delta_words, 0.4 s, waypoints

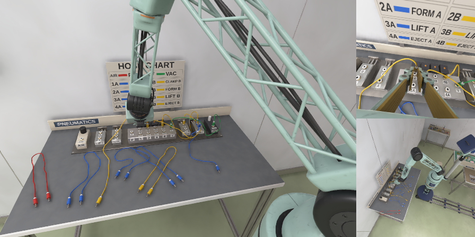R -181 613 853, -15 75 64, 97 1 23, 12. Base. Camera 721, 3 56 83, 100 -5 0

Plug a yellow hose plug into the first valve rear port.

R left 1 down 3 tipaway 0 close 12 B500500500
